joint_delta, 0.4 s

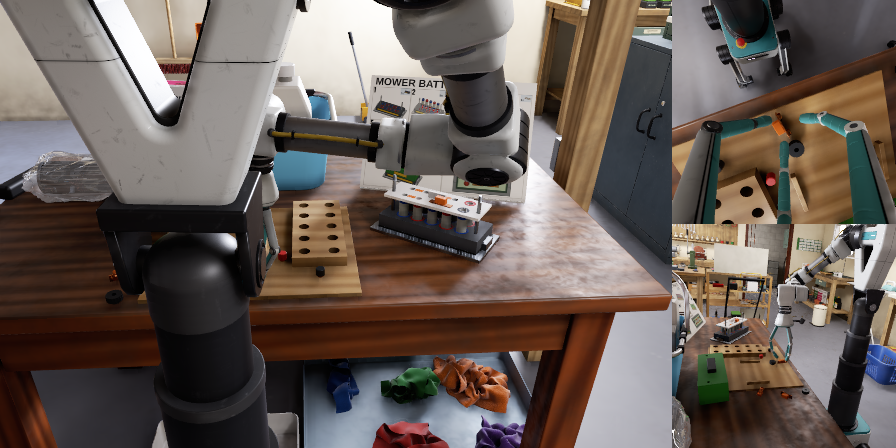R joints 41 27 -82 113 48 -87 37, 385 28 45, -5 11 -99, 70 71 5, 46, tips 0 -28 200, 29 17 200, -24 14 200. Torso joints 479. Base. Camera -447 -155 596, 88 2 -47, 3 -100 0

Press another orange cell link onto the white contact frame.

R425633643454799755196496t500499500i495497499m500500500 B500500500
